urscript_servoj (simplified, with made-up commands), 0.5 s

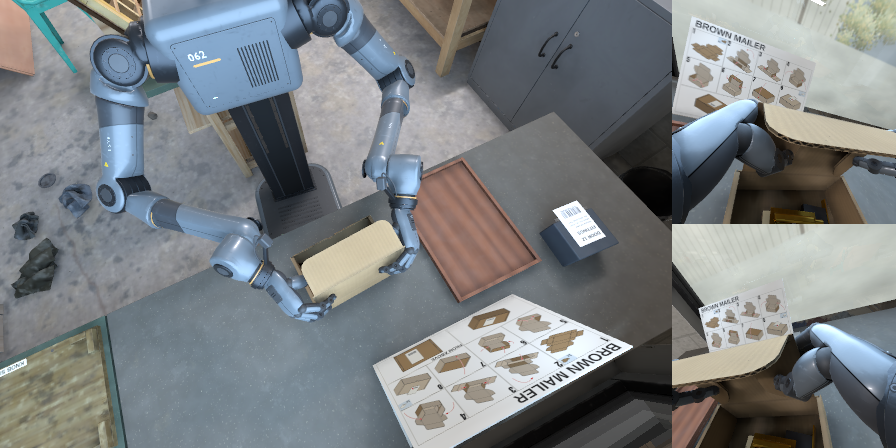R joints 34 36 -49 101 32 -32 86, 626 40 978, 4 82 -57, 100 -4 1, 10, tips 17 35 122, 25 61 124, 6 64 124, -15 70 120. L joints 2 40 -18 117 29 -39 79, 600 179 971, 32 -76 -57, -92 -39 0, 7, tips 16 -37 122, 25 -60 123, 6 -62 124, -14 -66 121. Torso joints 693. Base. Camera 770 68 1690, -38 5 -92, 30 95 -7
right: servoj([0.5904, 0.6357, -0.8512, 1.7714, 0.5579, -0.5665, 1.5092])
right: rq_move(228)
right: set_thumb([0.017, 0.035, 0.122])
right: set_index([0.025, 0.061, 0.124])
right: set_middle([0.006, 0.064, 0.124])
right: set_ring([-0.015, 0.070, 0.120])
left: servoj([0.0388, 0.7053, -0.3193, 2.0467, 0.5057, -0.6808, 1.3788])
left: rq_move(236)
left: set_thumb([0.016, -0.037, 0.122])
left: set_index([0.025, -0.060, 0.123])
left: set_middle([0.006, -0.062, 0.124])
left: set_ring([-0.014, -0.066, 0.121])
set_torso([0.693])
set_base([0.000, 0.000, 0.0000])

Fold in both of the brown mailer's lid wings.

right: servoj([0.5903, 0.6365, -0.8511, 1.7721, 0.5587, -0.5663, 1.5092])
right: rq_move(255)
right: set_thumb([0.017, 0.041, 0.121])
right: set_index([0.025, 0.056, 0.123])
right: set_middle([0.006, 0.060, 0.124])
left: servoj([0.0403, 0.7049, -0.3220, 2.0473, 0.5041, -0.6856, 1.3795])
left: rq_move(255)
left: set_thumb([0.017, -0.045, 0.120])
left: set_index([0.025, -0.055, 0.122])
left: set_middle([0.006, -0.057, 0.122])
left: set_ring([-0.014, -0.065, 0.120])
set_base([0.000, 0.000, -0.0001])
